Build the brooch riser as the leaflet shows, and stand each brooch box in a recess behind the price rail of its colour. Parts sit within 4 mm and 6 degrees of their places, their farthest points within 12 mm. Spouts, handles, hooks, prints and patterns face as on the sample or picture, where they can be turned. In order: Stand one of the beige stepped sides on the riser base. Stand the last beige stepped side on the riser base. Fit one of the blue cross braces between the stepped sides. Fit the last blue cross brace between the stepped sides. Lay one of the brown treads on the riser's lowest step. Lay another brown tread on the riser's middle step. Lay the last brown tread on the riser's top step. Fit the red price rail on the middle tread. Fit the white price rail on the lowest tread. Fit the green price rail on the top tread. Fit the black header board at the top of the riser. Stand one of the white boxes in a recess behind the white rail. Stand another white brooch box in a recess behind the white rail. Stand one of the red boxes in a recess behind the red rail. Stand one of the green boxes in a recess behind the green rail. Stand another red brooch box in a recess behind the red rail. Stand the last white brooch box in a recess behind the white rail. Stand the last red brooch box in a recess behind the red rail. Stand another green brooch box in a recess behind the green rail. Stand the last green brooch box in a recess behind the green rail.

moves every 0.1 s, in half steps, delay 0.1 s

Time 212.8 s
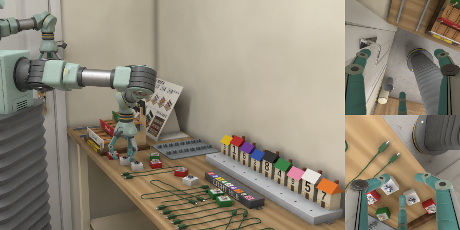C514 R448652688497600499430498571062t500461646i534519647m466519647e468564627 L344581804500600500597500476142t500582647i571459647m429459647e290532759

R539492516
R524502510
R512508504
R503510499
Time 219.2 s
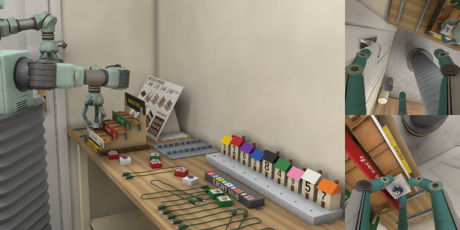C514 R401641778497600498417498555041t500469646i519511643m473517646e437576717 L344581805500600500597500476142t500582647i571459647m429459647e290532759

hold
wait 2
R496498498
R496502498
R496506500500502500500
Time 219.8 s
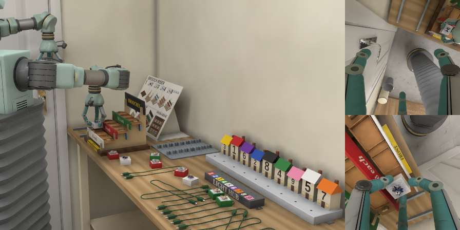C514 R401642778497600498417498555041t500469646i519511643m473517646e438577717 L344581805500600500597500476142t500582647i571459647m429459647e290532759

R495510502
R496512503
R496512503500502500500
R497512501
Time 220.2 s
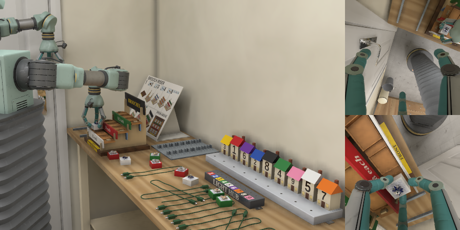C514 R401644779497600498417498556041t500469646i519511643m473517646e437578718 L344581805500600500597500476142t500582647i571459647m429459647e290532759

R496512498
R497510496
R499510497
R499506497
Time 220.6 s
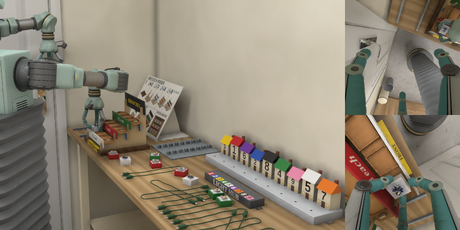C514 R401646779497600498417498556041t500469646i519511643m473517646e436579718 L344581805500600500597500476142t500582647i571459647m429459647e290532759

R498504499
hold
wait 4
Rt500503499m503495499
R497500496t500501500m500500501
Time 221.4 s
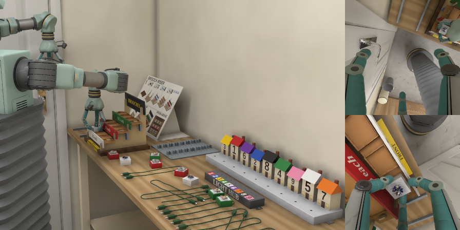C514 R401647779497600498417498556041t500468646i519511643m473517646e436580718 L344581805500600500597500476142t500582647i571459647m429459647e290532759

Rt500499500i501501500m499501500
Rt500497500i503502500m498501500
Rt500496500i504502500m497501499
Rt500493500i510505502m494502500
Rt500496500i511506502m495502500
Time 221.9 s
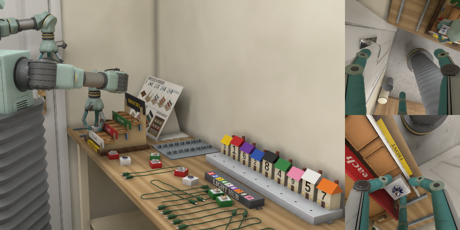C514 R401647779497600498417498556046t500465646i521513643m471518647e436580718 L344581805500600500597500476142t500582647i571459647m429459647e290532759

Ri510505502m497501500
hold
Ri503502501
Ri502501501
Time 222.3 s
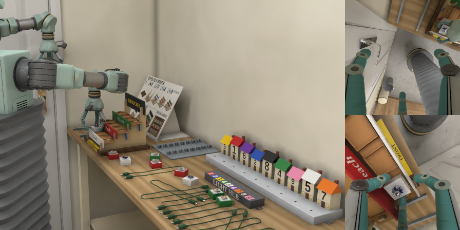C514 R401647779497600498417498556060t500461646i532518646m467520647e436580718 L344581805500600500597500476142t500582647i571459647m429459647e290532759

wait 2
R499494497
R499486497
R499472497
R498454495
R500436487
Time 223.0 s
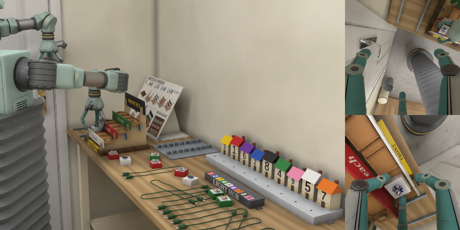C514 R401646779497600498417498556062t500461646i533519647m467520647e436579718 L344581805500600500597500476142t500582647i571459647m429459647e290532759

R506432471500502500500
R514442447500504500500
R522464419500508500500
R529486396500510500500
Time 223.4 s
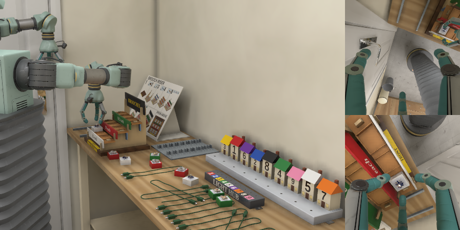C514 R402636775497600499418498557062t500461646i534519647m467520647e440574715 L344581805500600500597500476142t500582647i571459647m429459647e290532759

R533504380498510499500
R537514373498510499500
R536518370498510499500e567510402
R536516370500512500500e563504397
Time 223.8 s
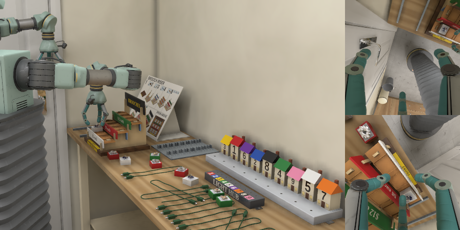C514 R407636757497600499421498562062t500461646i534519647m467520647e452575702 L344581804500600500597500476142t500582647i571459647m429459647e290532759

R536516370499512502500e555504395
R539516374499512502500
R547516380498510499500
R558516388498510499500
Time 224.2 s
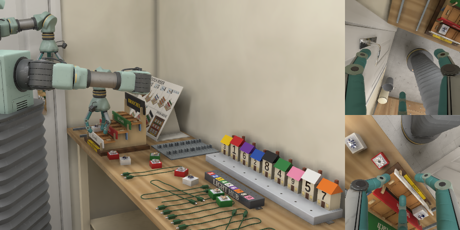C514 R414639736496600499426498567062t500461646i534519647m467520647e462575684 L344581805500600500597500476142t500582647i571459647m429459647e290532759

R573516398498510499500
R588516408500510500500
R593518420500510500500
R588526431500508500500
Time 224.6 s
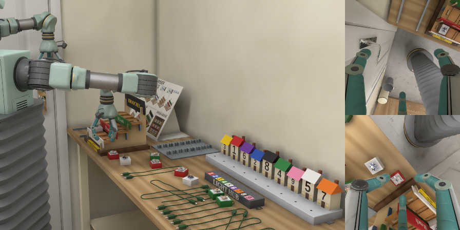C514 R426642719497600499430498571062t500461646i534519647m467520647e469574663 L344581804500600500597500476142t500582647i571459647m429459647e290532759

R573534446498506499500
R552540461498504499500
R530540477
R513534489500502500500
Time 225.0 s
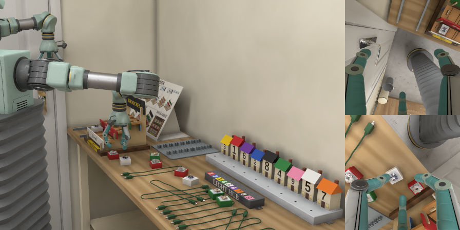C514 R439648709497600499432498574062t500461646i534519647m467520647e470572648 L344581804500600500597500476142t500582647i571459647m429459647e290532759

R502524496
R499514497
R496506498
hold
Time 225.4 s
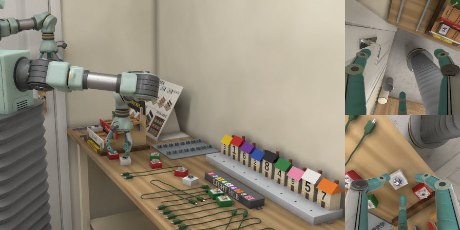C514 R441653708496600499433498574062t500461646i534519647m467520647e470573647 L344582805500600500597500476142t500582647i571459647m429459647e290532759

R496498498
hold
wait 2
R498500499
R498504499501500498500
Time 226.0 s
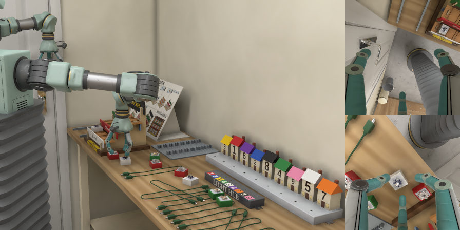C514 R441653708496600499433498574062t500461646i534519647m467520647e470573647 L344581805500600500597500476142t500582647i571459647m429459647e290532759

R497512501
R497518501
R497524501
R497528501
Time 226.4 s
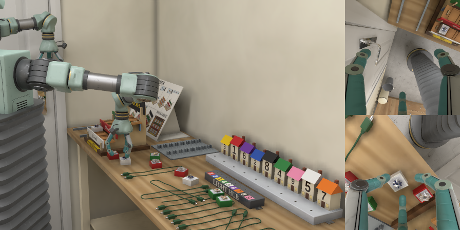C514 R441656708497600499433499574062t500461646i534519647m467520647e470574648 L344581804500600500597500476142t500582647i571459647m429459647e290532759

R498528499
R498524499500498500500
R498516499
R498510499
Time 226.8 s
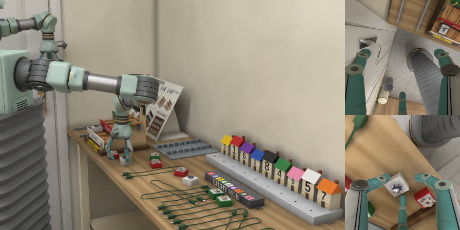C514 R441661709497600499433499574062t500461646i534519647m467520647e470575649 L344581805500600500597500476142t500582647i571459647m429459647e290532759

hold
hold
R496498498
hold
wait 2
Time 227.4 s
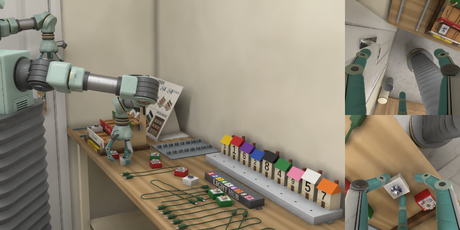C514 R441662709497600499432499574062t500461646i534519647m467520647e470576649 L344581805500600500597500476142t500582647i571459647m429459647e290532759

Rt500508500i493496500m507495500
Rt500501500i498499500m502498500
Rt500505499i493496498m507496498
Rt500505500i496498500m505498500
Rt500504500m504498500
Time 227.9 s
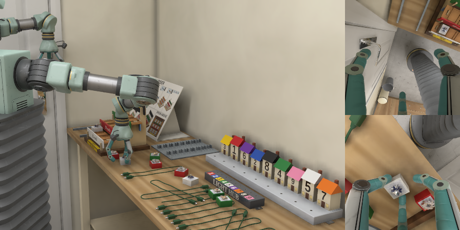C514 R441662709497600499432499574053t500465646i530517646m471517646e470576649 L344581805500600500597500476142t500582647i571459647m429459647e290532759

Rt500498501i497499501m498500501
Rt500501500i499500500m501498500
Rt500506498i496497498m506495498
Rt500509498i493496497m509494497
hold
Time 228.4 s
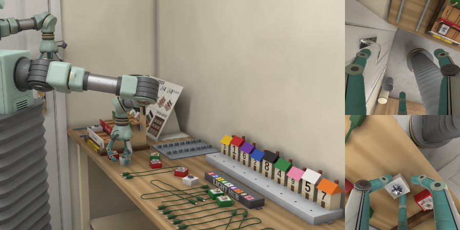C514 R441662709497600499432499574047t500467647i525515646m473517647e470576649 L344581805500600500597500476142t500582647i571459647m429459647e290532759

R498494499m508493497
R498488499m507492497
R498470499i499499500
R497446496
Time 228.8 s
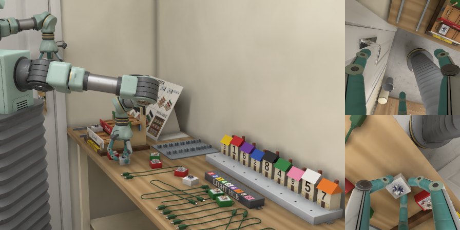C514 R441662709497600499432499574040t500469647i519511644m475518646e470576649 L344581805500600500597500476142t500582647i571459647m429459647e290532759

R496416498
R496390498
R493380505t500507498m505491498
R486382518500498500500
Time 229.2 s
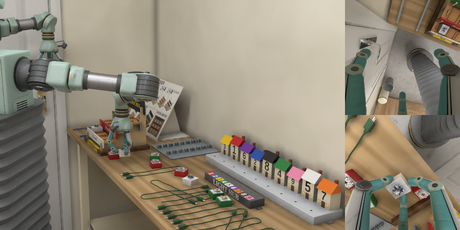C514 R441650709497600499432499574040t500469647i518511644m475518646e470572647 L344581805500600500597500476142t500582647i571459647m429459647e290532759

R473402540500494500500e501486546
R458428568500492500500e499492585
R443454592500488500500e491506617
R434472610500488500500e482510639
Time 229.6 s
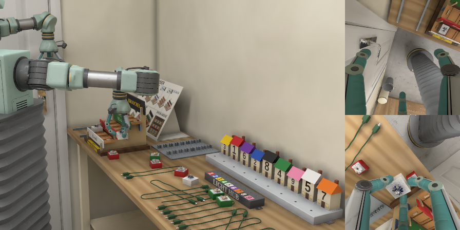C514 R438633714497600500431498572040t500469647i518511644m474517646e470569651 L344581804500600500597500476142t500582647i571459647m429459647e290532759

R428480616500486500500
R425486619500486500500
R425486619501484498500
R424486620501484498500
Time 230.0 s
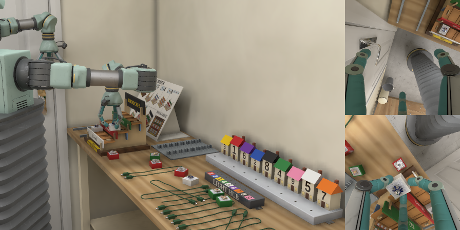C514 R427630733497600499426498567040t500469647i518511644m474517646e467570674 L344582805500600500597500476142t500582647i571459647m429459647e290532759

R425488619501484498500
R427496613500486500500
R437510600500488500500m506490497
R449528580502490501500
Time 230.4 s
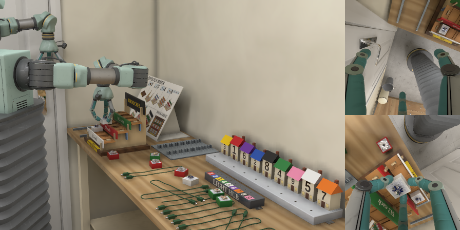C514 R415629753497600498420499560040t500469647i518511644m474517646e457571696 L344581805500600500597500476142t500582647i571459647m429459647e290532759

R466546552
R480556526503496499500
R491552509
R496540500
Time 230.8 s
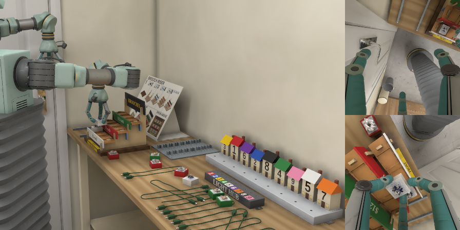C514 R408635764497600498417499556040t500469647i518511644m474517646e449574706 L344582805500600500597500476142t500582647i571459647m429459647e290532759

R498526499
R498514499
R498506499
hold
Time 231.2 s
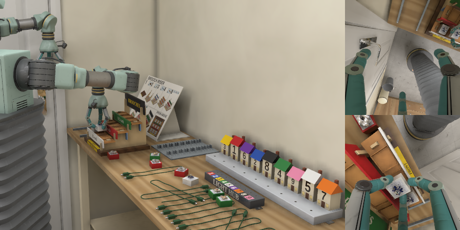C514 R408641764497600499417499556040t500469647i518511644m474517646e448578706 L344581805500600500597500476142t500582647i571459647m429459647e290532759

hold
hold
R497498496
R497502496
R496506498500502500500
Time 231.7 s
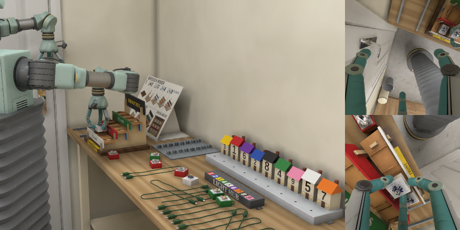C514 R408642764498600499417499556040t500469647i518511644m474517646e448578706 L344581805500600500597500476142t500582647i571459647m429459647e290532759

R498508499
R498510499500504500500
R498512499
R496512498
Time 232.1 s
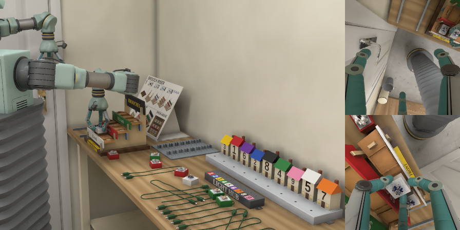C514 R408644764497600499418499557040t500469647i518511644m474517646e448579706 L344581805500600500597500476142t500582647i571459647m429459647e290532759

R496512498
R496510498
R497510496
R497506496
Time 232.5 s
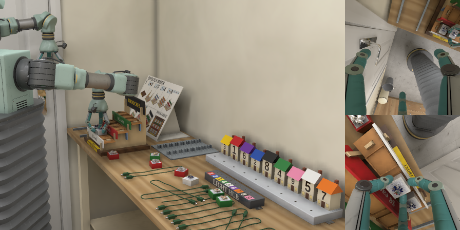C514 R408646764497600499418499557040t500469647i518511644m474517646e448581706 L344581805500600500597500476142t500582647i571459647m429459647e290532759

R497504496
hold
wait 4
Rt500503499m503495499
R496498498t500500501m500500501
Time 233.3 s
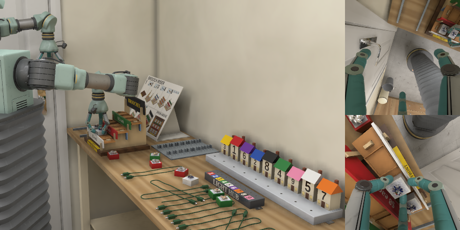C514 R408647764498600499418499557042t500467647i518511644m473518647e448581706 L344581805500600500597500476142t500582647i571459647m429459647e290532759

Rt500499500i501501500m499501500
Rt500497500i503502500m498501500
R499496497t500496499i504502500m497501499
R499492497t500493499i511506501m493503499
R499478497t500495500i511506502m494502500
R497462496t500498500i510506502m496501500
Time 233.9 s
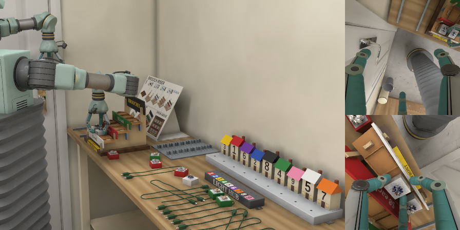C514 R408647764497600499418499557054t500462646i525514644m469520646e448581706 L344581805500600500597500476142t500582647i571459647m429459647e290532759

R502442492
R510432485i503502501
R528434467500504500500
R546448450500506500500
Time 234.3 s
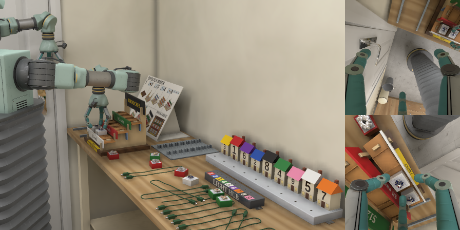C514 R409638763497600499418499557062t500461646i533519646m467520646e449577705 L344581805500600500597500476142t500582647i571459647m429459647e290532759

R566470429500508500500i501500500
R581488414498508499500
R588502404498508499500
R592506401498510499500
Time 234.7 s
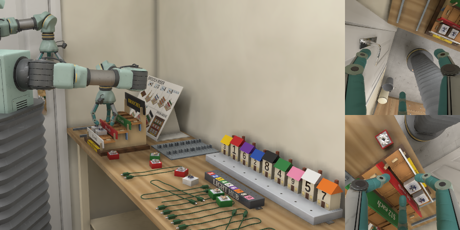C514 R420633752497600499421499561062t500461646i534519646m467520646e457573694 L344581805500600500597500476142t500582647i571459647m429459647e290532759

R592508401500510500500
R592508401500510500500
R592508401500510500500
R592508401500510500500
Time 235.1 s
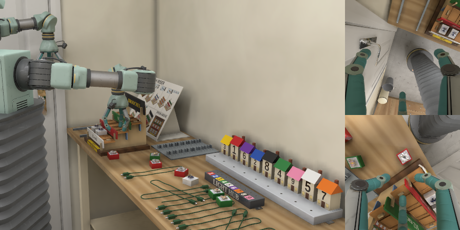C514 R436635736497600499424499565062t500461646i534519646m467520646e466573674 L344581804500600500597500476142t500582647i571459647m429459647e290532759

R592508401500510500500
R592508401500510500500
R592508401500510500500
R592508401500510500500
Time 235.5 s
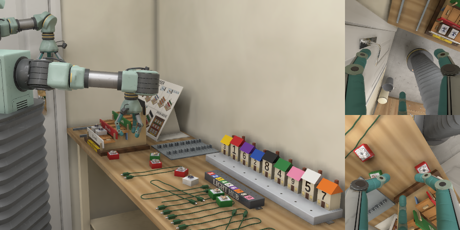C514 R452637720497600499428498569062t500461646i534519646m467520646e470570654 L344581804500600500597500476142t500582647i571459647m429459647e290532759

R591510403498510499500
R587514408498508499500
R573528421500508500500
R557544437500506500500
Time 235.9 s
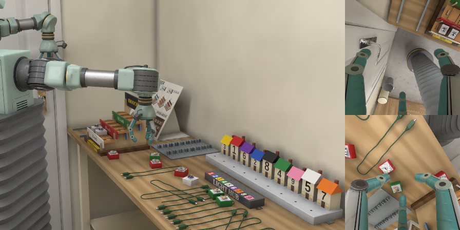C514 R467640704497600499432498573062t500461646i534519646m467520646e470566637 L344581804500600500597500476142t500582647i571459647m429459647e290532759

R536556458
R519560476
R506550489
R499536497
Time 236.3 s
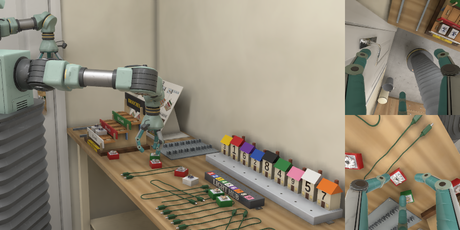C514 R474649697496600499433498575062t500461646i534519646m467520646e469565631 L344581804500600500597500476142t500582647i571459647m429459647e290532759

R496520498
R496510498
hold
R498500499
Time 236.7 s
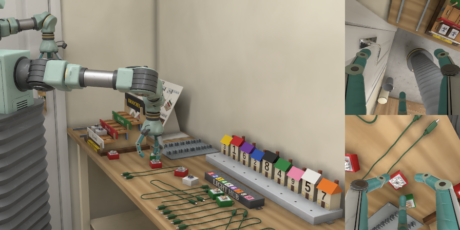C514 R474653697497600499434498575062t500461646i534519646m467520646e469566633 L344581805500600500597500476142t500582647i571459647m429459647e290532759

hold
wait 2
R498500499500498500500
R498504499500496500500
R498512499500492500500
